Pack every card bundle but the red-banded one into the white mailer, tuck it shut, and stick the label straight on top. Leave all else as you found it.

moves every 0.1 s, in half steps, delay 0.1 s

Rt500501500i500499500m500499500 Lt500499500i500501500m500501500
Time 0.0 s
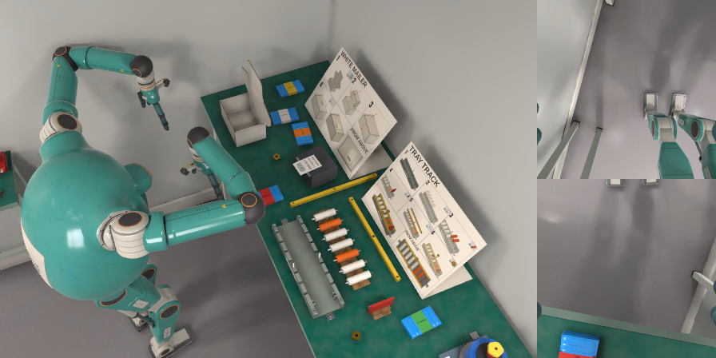C554 R439868513501600500440501580126t500425646i512574647m488574647e477813450 L387855581500600499560499420126t500575645i512426647m488426647e317806603

R507492493 L510496490t500498501
R521480481t500508503i500494502m500494502 L525492474t500492503i500507502m500507502
R537466463t500503500i500497500m500497500 L545486452t500496500i500504500m500504500
R552452450t500507502i500494502m500494502 L564480434t500493502i500506502m500506502
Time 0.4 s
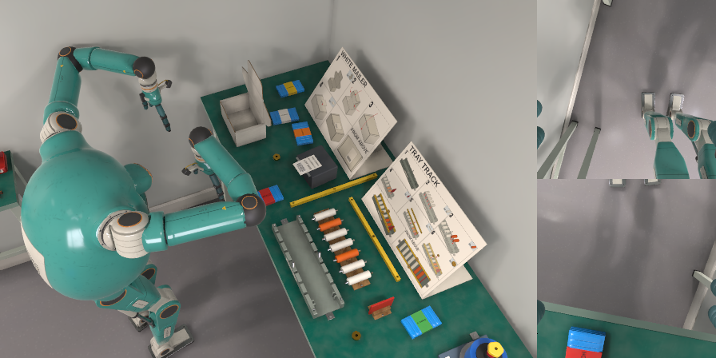C554 R443864509501600500441501580122t500430647i512570648m488570648e479810444 L392853575500600499560499420121t500569647i512431648m488431648e325808604

R559444443t500516503i500488503m500488503 L574476424t500485503i500512503m500512503e612492495
R562440440t500501500i500499500m500499500 L577476418t500499500i500501500m500501500e611466487
R562440440t500506501i500495501m500495501 L577474424t500495501i500505501m500505501e607464480
R560444441t500490496i500507497m500507497 L573474434t500510496i500493497m500493497e598472474
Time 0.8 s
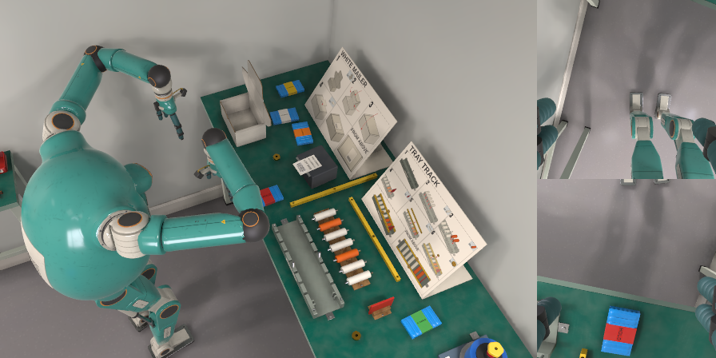C554 R456851496501600500441500580110t500437648i512564649m488564649e480802426 L408848559499600499560500420109t500563649i512436649m488436649e349804602

R552450450500500500500 L563472447e578466472
R540460463 L548472457e557464474
R523476478t500497499 L527482474
R508492491 L510494490
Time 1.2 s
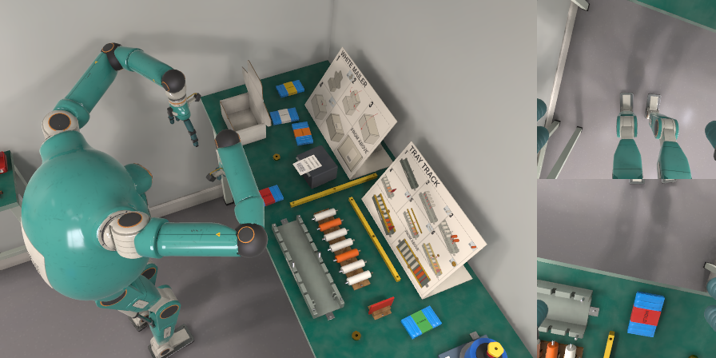C554 R465843487501600500441500580123t500429645i512569647m488569647e479797416 L419843549499600499560500420122t500570645i512431647m488431647e363798596

hold
hold
L500500500
B503501496
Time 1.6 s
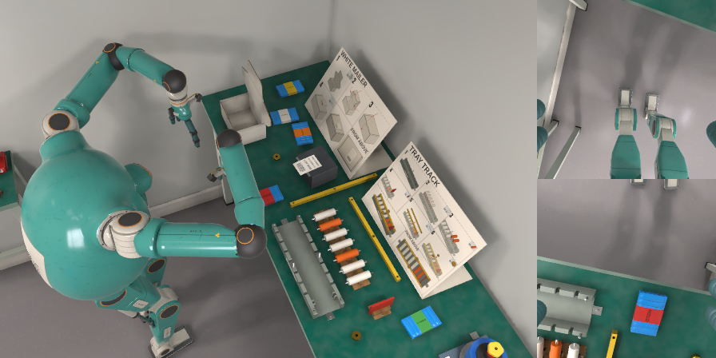C554 R465843487501600500441501580123t500429645i512570647m488570647e479797415 L419843549499600499560500420123t500571645i512431646m488431646e363798596

B512502487
B525504474
B537505462
B548506452
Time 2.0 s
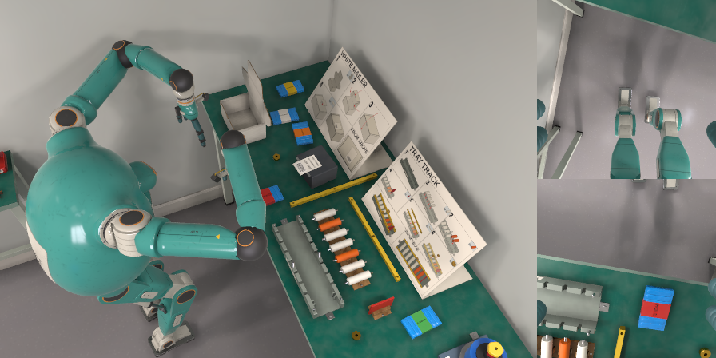C554 R472842486501600500446501584123t500429645i512570647m488570647e481797414 L431842551500600499554500416123t500571645i512431646m488431646e379798602

B556507444
B561508437
B563508434
B563508434
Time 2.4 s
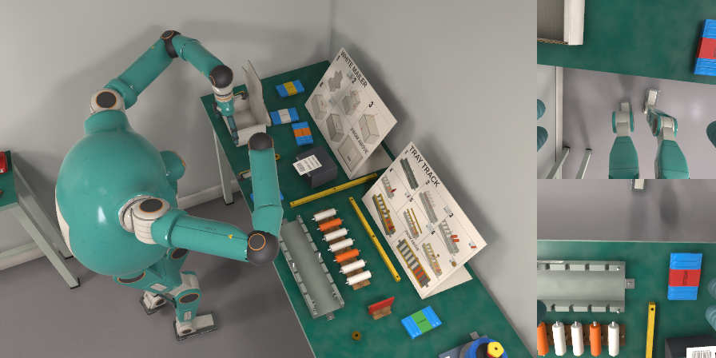C554 R496843481501600500465501594123t500429645i512570647m488570647e488797409 L469843554499600499535500406123t500571645i512431646m488431646e422798613

B560507438
B555506443
B548506450
B538505460
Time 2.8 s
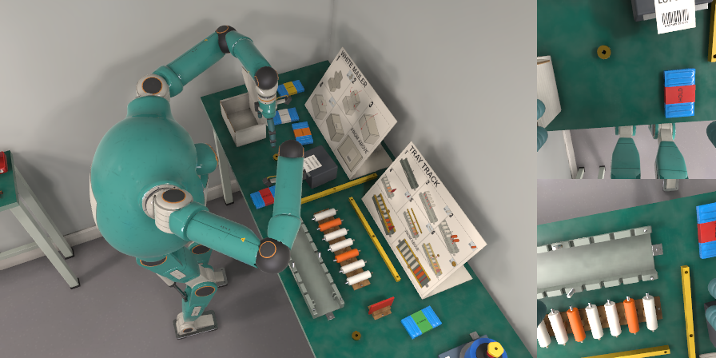C554 R514843473501600500481500598123t500429645i512570647m488570647e494797403 L500843549499600499519500402123t500571645i512431646m488431646e465798615

B527504472
B515503484
hold
hold
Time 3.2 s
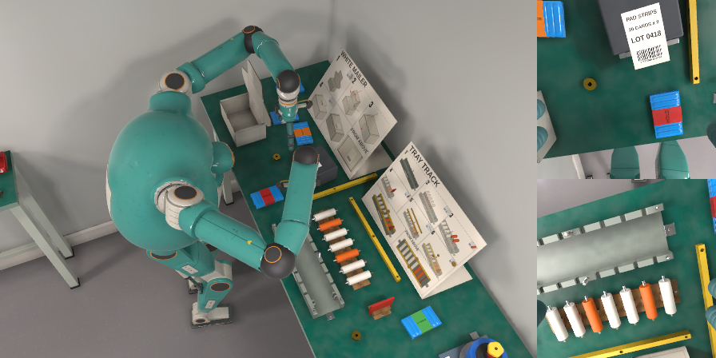C554 R518843470501600500485501599123t500429645i512570647m488570647e496797401 L507843547499600499515500401123t500571645i512431646m488431646e479798615

hold
hold
R503502500
hold
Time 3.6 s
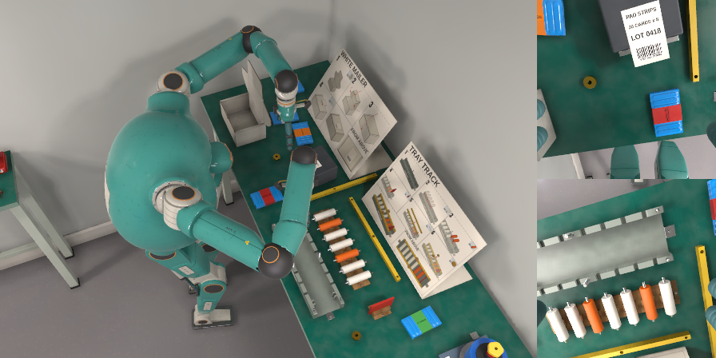C554 R517843470501600500485501599123t500429645i512570647m488570647e496797401 L506843547499600499515500401123t500571645i512431646m488431646e478798615

hold
hold
R508500480500502500500 L505502518500492500500
R517500456500506500500 L510504539499484501500
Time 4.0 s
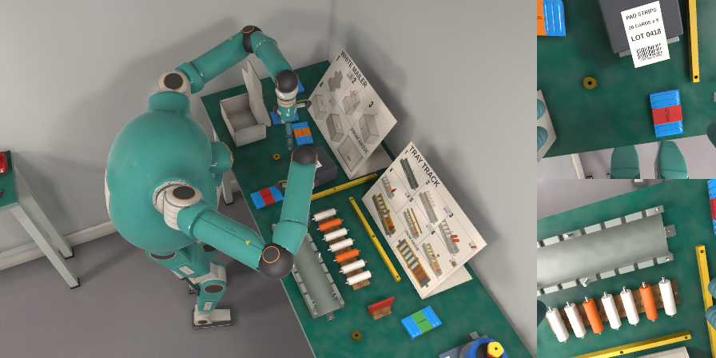C554 R518843469501600499486501599123t500429645i512570647m488570647e495797400 L506843548499600499518500402123t500571645i512431646m488431646e478798616

R525498430500510500500 L513504562496476502500
R530498413500514500500 L517504579496468502500
R534498406500514500500 L518504586497464503500
R537498403500514500500 L517506587497464503500
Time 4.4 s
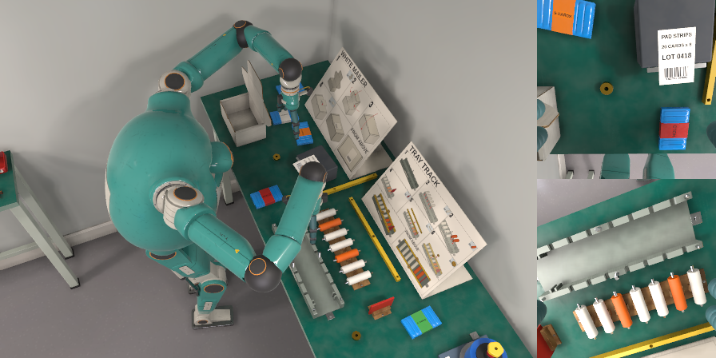C554 R524842451500600500495500600123t500429645i512570647m488570647e485796389 L510844564498600496539497408123t500571645i512431646m488431646e469799626

R538498401500514500500 L514508590499464501500
R535498401500514500500 L513508592499464501500
R535498401500514500500 L513512592499464501500
R535498401499514499500 L510514589496466502500
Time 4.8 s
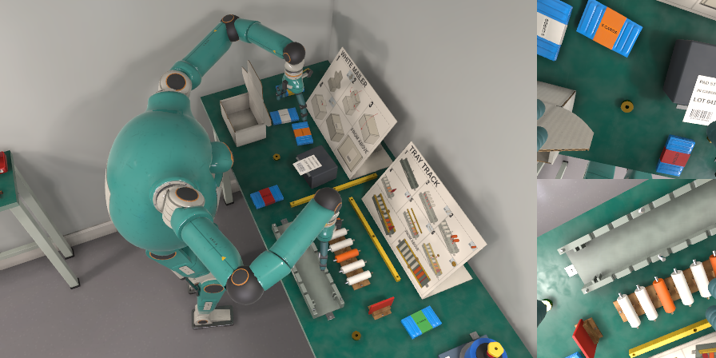C554 R532842427500600500507500600123t500429645i512570647m488570647e475795382 L513846586498600493565496424123t500571645i512431646m488431646e458799634

R536500400499516499500e473488485 L509518590496464502500
R535498401500516500500e481492491 L506520590499464501500
R535498404500514500500e489494495 L504524589499464501500
R535498407499512499500e496496499 L504526589499464501500
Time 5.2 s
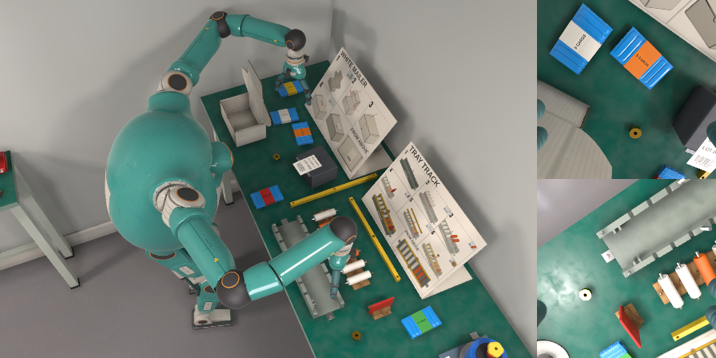C554 R539841408500600501517499599123t500429645i512570647m488570647e471793380 L515850603499600491581496442123t500571645i512431646m488431646e448800639

R527500424499510499500e503506500 L501532589497464503500
R518498446499508499500e503506500 L500532588496466502500
R510500471e500504500 L498538586496464502500
Re500502500 L498540586499464501500
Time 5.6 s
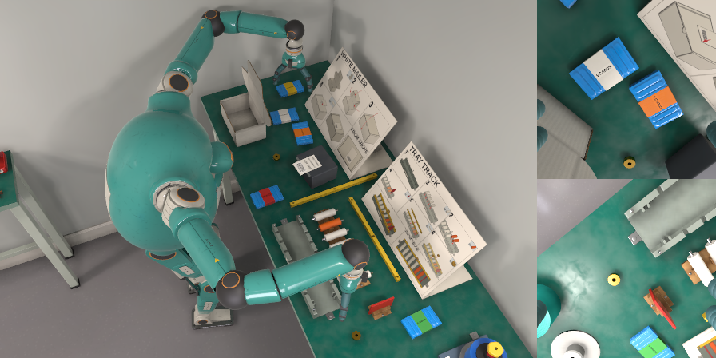C554 R543841395500600500522500598123t500429645i512570647m488570647e471794380 L515858624500599487595496469123t500571645i512431646m488431646e442801642

L497542585499464501500
R500502500 L497548582499464501500
L498550581499464501500
L498554578497464503500
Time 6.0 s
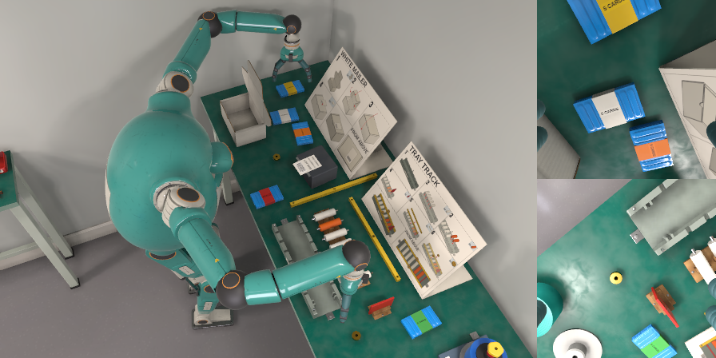C554 R543841395500600500522500598123t500429645i512570647m488570647e471794380 L515867640502599486600497492123t500571645i512431646m488431646e440804643

L497558574496466502500
L495564569497466500500
L496572562499464501500
L497576552499466501500
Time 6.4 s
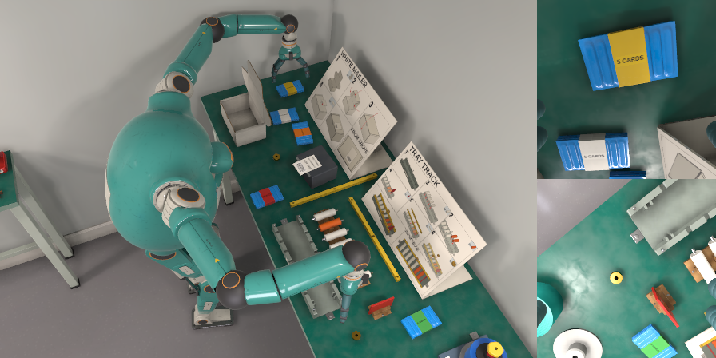C554 R543841395500600500522500598123t500429645i512570647m488570647e471794380 L514883657504599484597499522123t500571645i512431646m488431646e442811643

L500564535499472501500
L499548521500480500500
L499526507500490500500
hold
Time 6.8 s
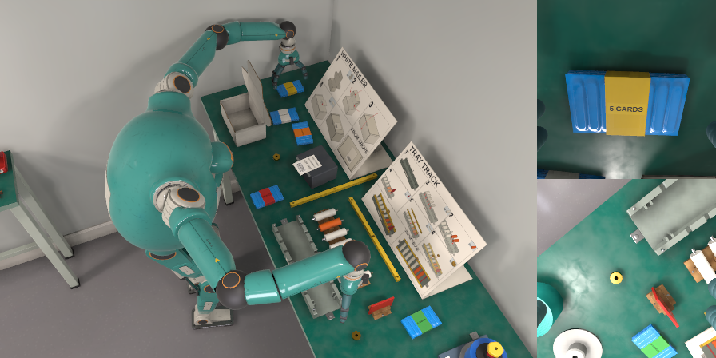C554 R543841395500600500522500598123t500429645i512570647m488570647e471794380 L514892661506598483594500534123t500571645i512431646m488431646e444817642

hold
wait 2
L500504500
L500510500
L500512497
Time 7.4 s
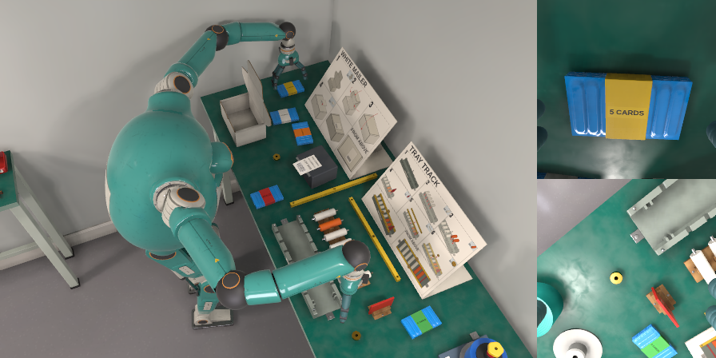C554 R543841395500600500522500598123t500429645i512570647m488570647e471794380 L514893661506598483594500534123t500571645i512431646m488431646e444818641

L500512497501498499500e500496500
L499512499
L499510499
L499514499
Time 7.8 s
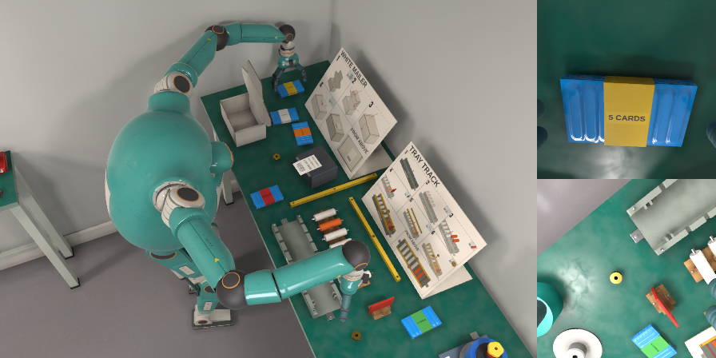C554 R543841395500600500522500598123t500429645i512570647m488570647e471794380 L514895660507598484594499535123t500571645i512431646m488431646e444817641

L500510500
L500510500
L500512500
L499512501
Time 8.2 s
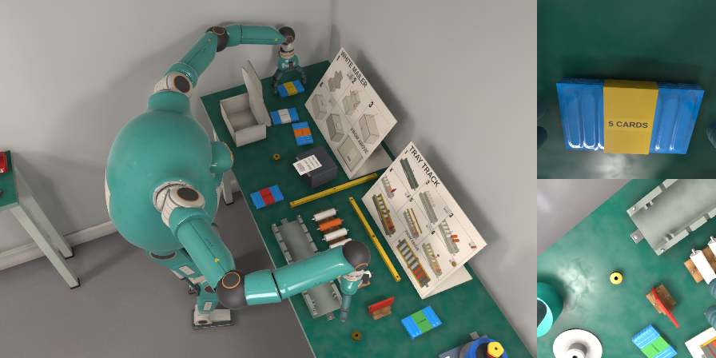C554 R543841395500600500522500598123t500429645i512570647m488570647e471794380 L514898660507598484594499535123t500571645i512431646m488431646e444819641

L499510501
L500510500
L501512499
L500500500
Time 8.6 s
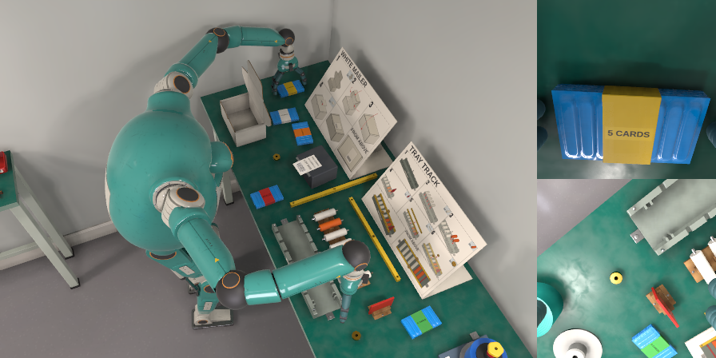C554 R543841395500600500522500598123t500429645i512570647m488570647e471794380 L514900660507598484594499535123t500571645i512430646m488431646e445820641

hold
hold
hold
hold
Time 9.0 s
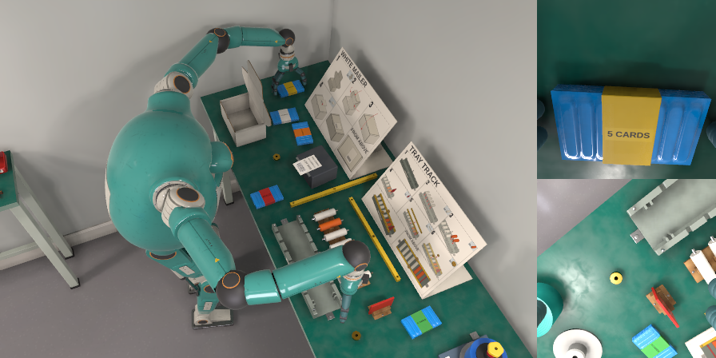C554 R543841395500600500522500598123t500429645i512570647m488570647e471794380 L514900660507598484594499535123t500571645i512430646m488431646e445820641

hold
Lt500498500i500503500m500502500
Lt500488500i500511500m500510500
Lt500487500i500513500m500512500
L501500499t500490500i500513501m500512500
Lt500502501i500501501m500500501
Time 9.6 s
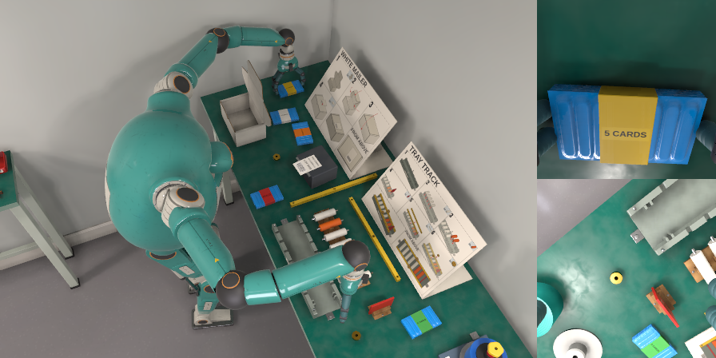C554 R543841395500600500522500598123t500429645i512570647m488570647e471794380 L513899660506599484594500535105t500561645i512439646m488440646e445820641

L501500499500500500500t500496503i500504502m500504502
Lt500488503i500509502m500509502
Lt500485502i500511502m500511502
Lt500484501i500513501m500513501
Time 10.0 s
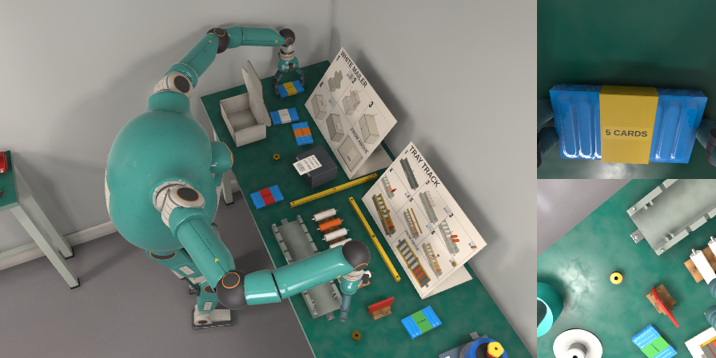C554 R543841395500600500522500598123t500429645i512570647m488570647e471794380 L514899660506599484594500535103t500561647i512441647m488441647e445820641

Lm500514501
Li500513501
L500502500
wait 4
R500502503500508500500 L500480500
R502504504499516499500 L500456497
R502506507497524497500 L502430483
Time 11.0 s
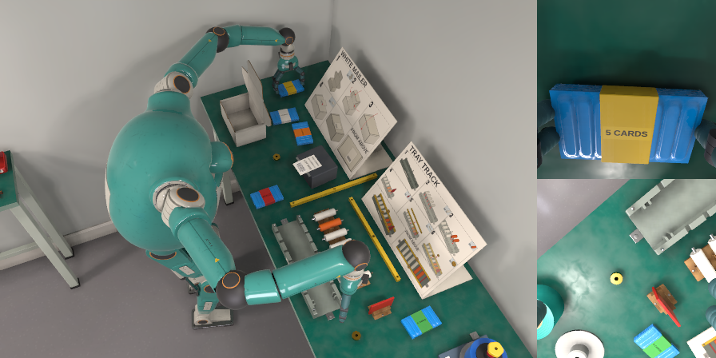C554 R543842396501600499528500596123t500429645i512570647m488570647e471794380 L514895660506599484594500535103t500561647i512441647m488441647e443817642

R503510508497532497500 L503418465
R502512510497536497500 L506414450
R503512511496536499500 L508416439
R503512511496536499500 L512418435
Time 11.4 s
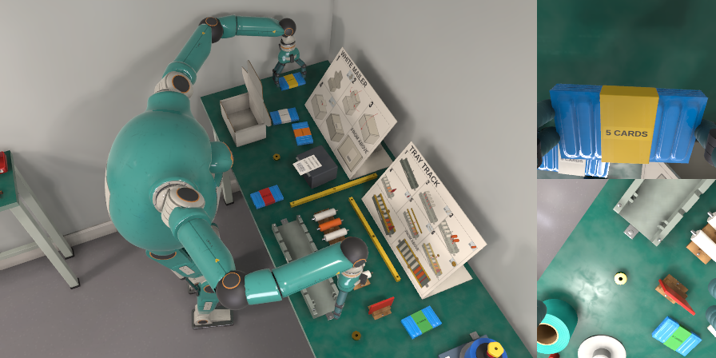C554 R544844398502600496551502586123t500429645i512570647m488570647e472794380 L515877649507599484594499535102t500560647i512441647m488442647e439807644

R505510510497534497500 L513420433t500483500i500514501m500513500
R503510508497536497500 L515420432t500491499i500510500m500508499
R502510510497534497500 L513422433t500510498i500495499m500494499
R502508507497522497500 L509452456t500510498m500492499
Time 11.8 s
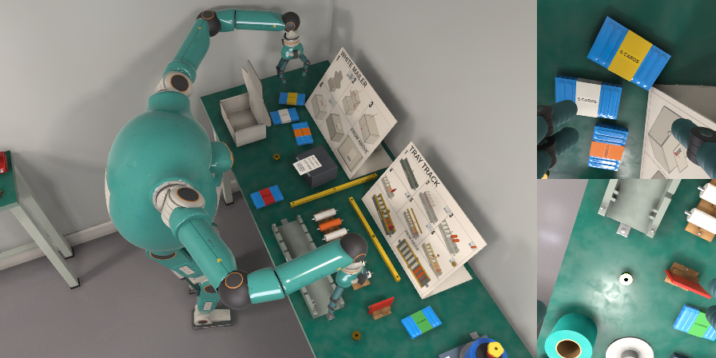C554 R545846400503600493572503570123t500429645i512570647m488570647e473795381 L517860635506599484594500535073t500545647i512455648m488455647e439801643

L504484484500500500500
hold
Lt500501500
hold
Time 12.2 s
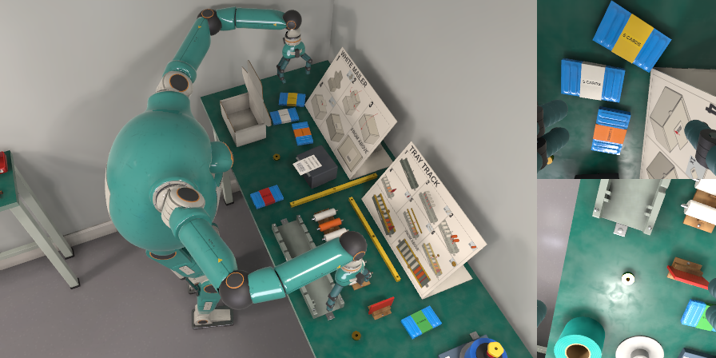C554 R545847400503600492574503567123t500429645i512570647m488570647e473795381 L518858633506599485594500535089t500554645i512447647m488448647e440800643

L500502503500504500500t500504500i500496500m500496500
L499512516501512501500t500509500i500487500m500487500
L498524528501522501500t500514501i500486500m500484500
L496532537503532500500i500488500
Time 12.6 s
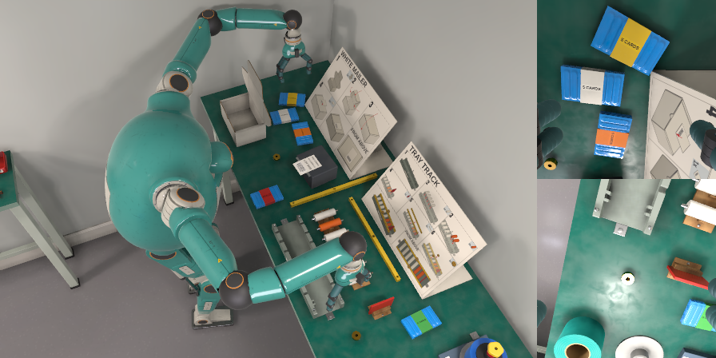C554 R545847400504600492574503567123t500429645i512570647m488570647e473795381 L518860636504599485596500527109t500563646i512437647m488436647e441802643

L496536543504536501500t500507500
L496536543504538501500t500505499
L497540541504536501500t500503499
L497550535503532500500t500501500
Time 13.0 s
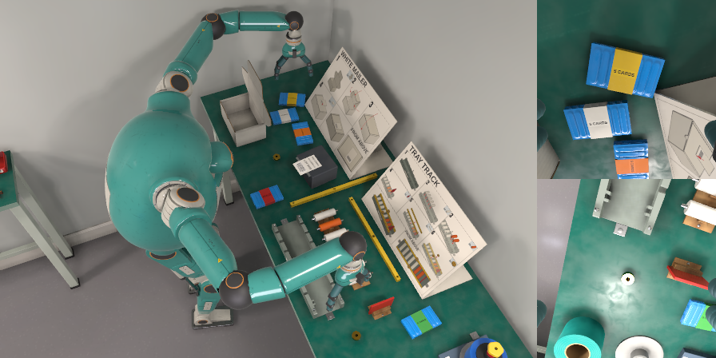C554 R545847400504600492574503567123t500429645i512570647m488570647e473795381 L517868645500599487600500499123t500571646i512431647m488431647e443806642

L495560526503524500500
L495562514503516500500
L497562503
L498562496500502500500
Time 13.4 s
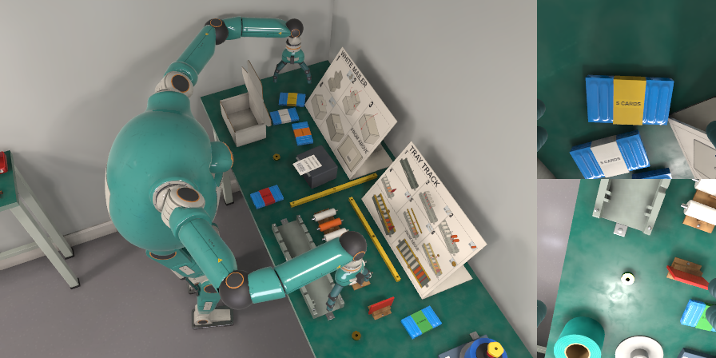C554 R545847400504600492574503567123t500429645i512570647m488570647e473795381 L516882649498599488599500486123t500571646i512431647m488431647e445811641

L498560493
L498554496
L497542497
L499524499
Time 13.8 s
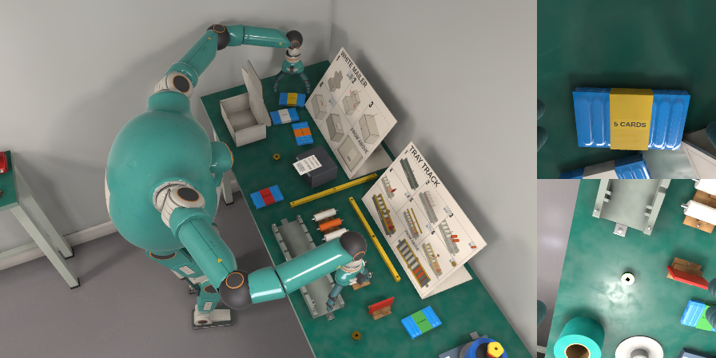C554 R545847400503600492574503567123t500429645i512570647m488570647e473795381 L515894648498599488599500486123t500571646i512431647m488431647e446817641

hold
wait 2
L500502500
L501508499500498500500
L500512497
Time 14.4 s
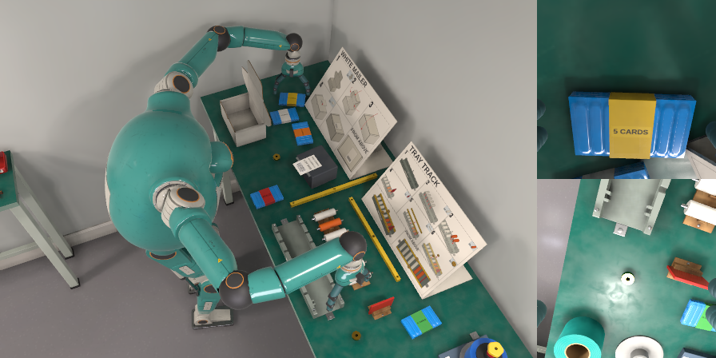C554 R545847400504600492574503567123t500429645i512570647m488570647e473795381 L516895648498599488599500487123t500571646i512431647m488431647e446817641

L500512497500498500500
L501510499500498500500
L501510499500498500500
L500512500500498500500
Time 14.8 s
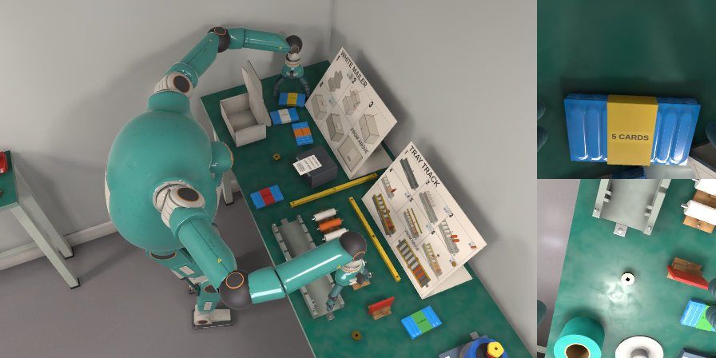C554 R545847400503600492574503567123t500429645i512570647m488570647e473795381 L516897647498599488599500488123t500571646i512431647m488431647e446819640

L500512500
L500510500
L500510500
L500512500
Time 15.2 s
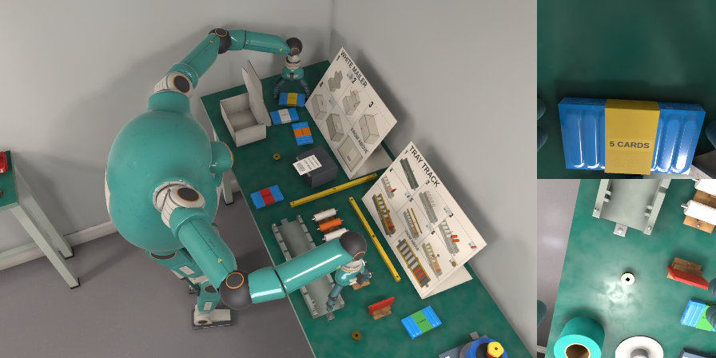C554 R545847400503600492574503567123t500429645i512570647m488570647e473795381 L516899647498599488599500489123t500571646i512431647m488431647e447820640

L500512500
L500500500
Li500501500
hold
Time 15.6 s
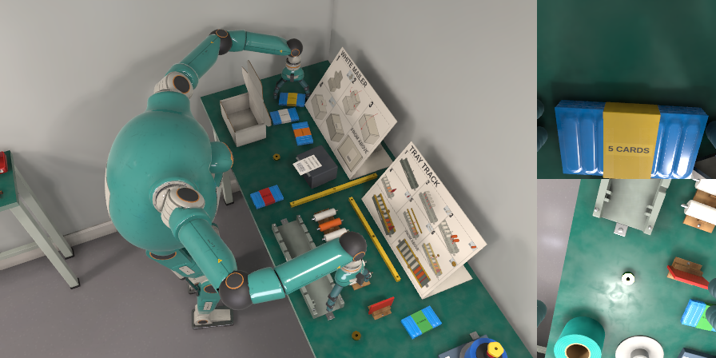C554 R545847400503600492574503567123t500429645i512570647m488570647e473796381 L516900647498599488599501489123t500571646i512430647m488431647e447820640

hold
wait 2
Lt500496500i500504500m500504500
Lt500488500i500512500m500512500
Li500512500m500512500
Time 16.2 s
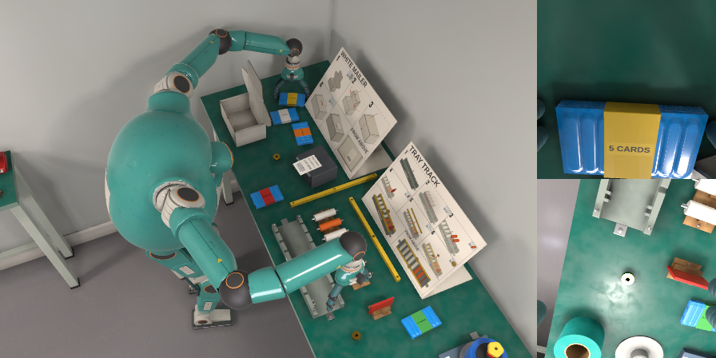C554 R545847400504600492574503567123t500429645i512570647m488570647e473795381 L516900647498599488599500489118t500568646i512432646m488433647e447820640

L500500500i500513500m500511500
Lt500502501i500500501m500500501
Lt500495503i500503502m500504502
Lt500487503i500507502m500509502
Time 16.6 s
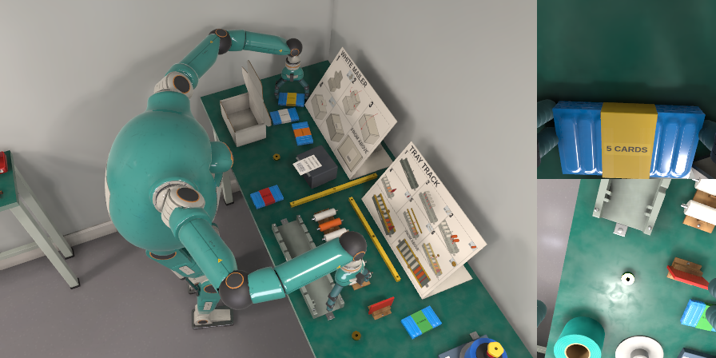C554 R545847400504600492574503567123t500429645i512570647m488570647e473795381 L516900647498599488599500489106t500563647i512440647m488440647e447820640

Lt500486502i500509502m500511502
Lt500484500i500513501m500514500
hold
Lm500515501
Lm500514501
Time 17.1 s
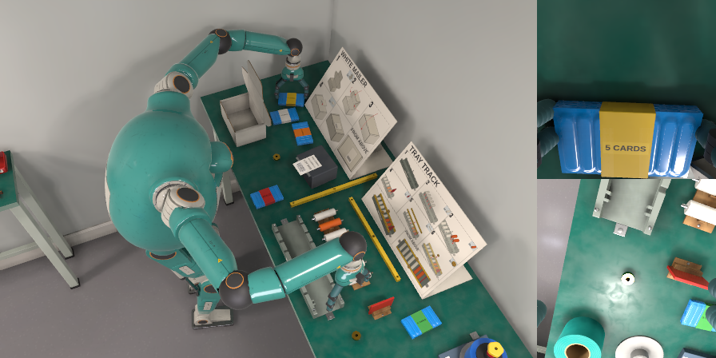C554 R545847400503600492574503567123t500429645i512570647m488570647e473795381 L515900647498599488599501489103t500561646i512440647m488441647e447820640

hold
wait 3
R501502501500506500500 L501480501
R502504504499514499500 L502456504
R502506507497522497500 L503432508
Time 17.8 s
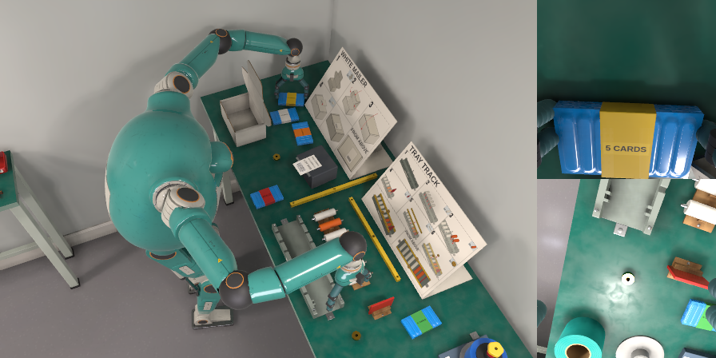C554 R545847400503600492576503565123t500429645i512570647m488570647e473796381 L516897647498599488599500488103t500561646i512441647m488441647e446818640

R502510510497528497500 L503420508
R503512508496532499500 L503414508
R503510508496534499500 L504416504
R505510510497534497500 L505424483
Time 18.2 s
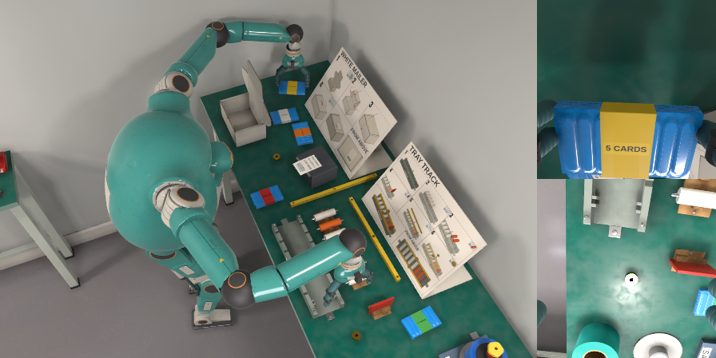C554 R546849402503599488588503547123t500429645i512570647m488570647e475797382 L516880649499599488599500489103t500561646i512441647m488441647e445810641

R503510511497534497500 L507436454
R502510510497532497500 L509452426
R503510508497532497500 L511464406500500500500
R503512508496532499500 L511468401
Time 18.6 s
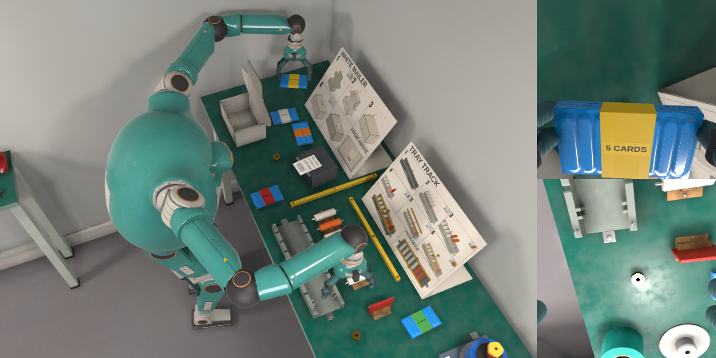C554 R546851404502599485597501523123t500429645i512570647m488570647e477798383 L518867637499599488599500488103t500561646i512441647m488441647e445805641

R503510508496532499500 L511468401
R503508508499526499500 L511466401
R503506506499518499500 L511462401
L510460402
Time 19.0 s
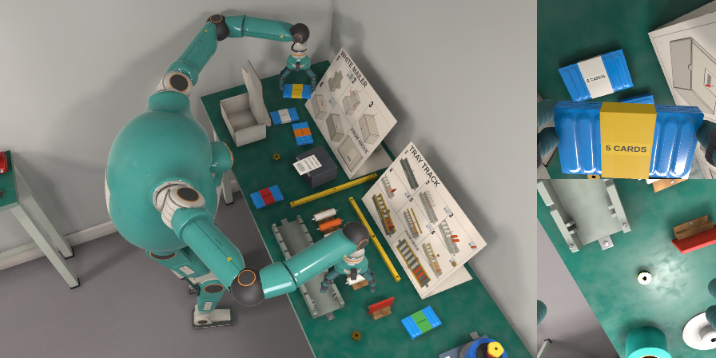C554 R547853406500598483600500501123t500429645i512570647m488570647e480800385 L520859613498599488599500488103t500561646i512441647m488441647e449804639

R500500500 L511460401
L510460402e542486476
L510460402e543484472
L510462402
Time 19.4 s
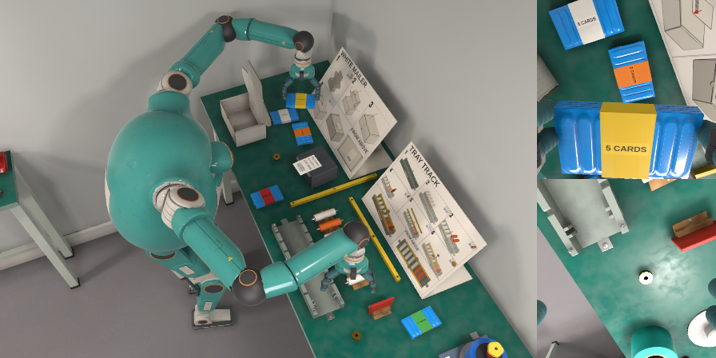C554 R547853406500598482600500500123t500429645i512570647m488570647e480800385 L522851594498599488599500488103t500561646i512441647m488441647e458801634

L510464405499500499500
L506474423
L504480443
L502490472
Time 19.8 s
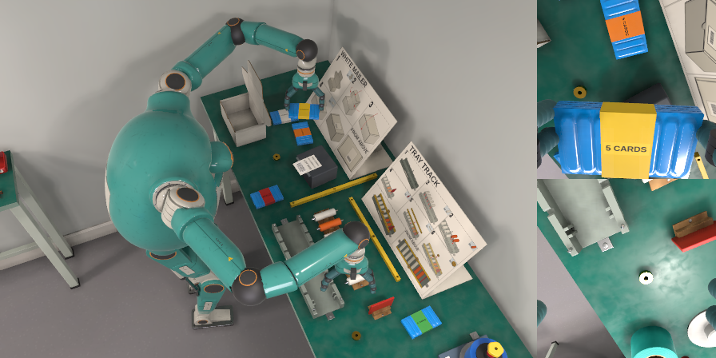C554 R547853406500598482600500500123t500429645i512570647m488570647e480800385 L524844576499599488599500488103t500561646i512441647m488441647e467800627

L501498493
hold
hold
hold
B500498501
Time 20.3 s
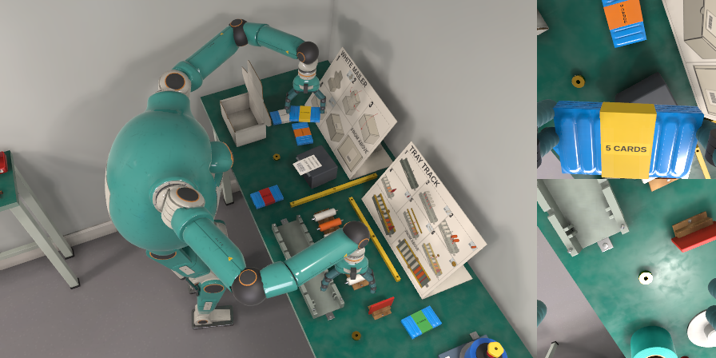C554 R547853406500598482600500500123t500429645i512570647m488570647e480800385 L524844574499599488599500488103t500561646i512441647m488441647e468800626

B500495504
B500491507
L500498497 B501486510
B501482513
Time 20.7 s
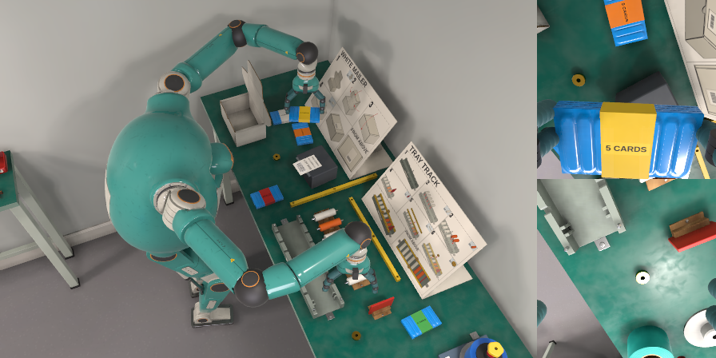C554 R550853405500598482600500503123t500429645i512570647m488570647e483800382 L523844572499599488600500491103t500561646i512441647m488441647e466800624

B501479516
B501477518
B501474520
B501471522
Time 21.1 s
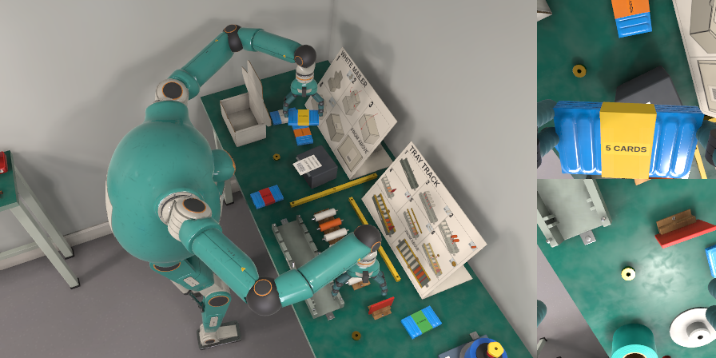C554 R558853402501598482600500508123t500429645i512570647m488570647e491800377 L521843568500599488600500496103t500561646i512441647m488441647e462800617

B501468525
B502466526
B502464527
B502463528
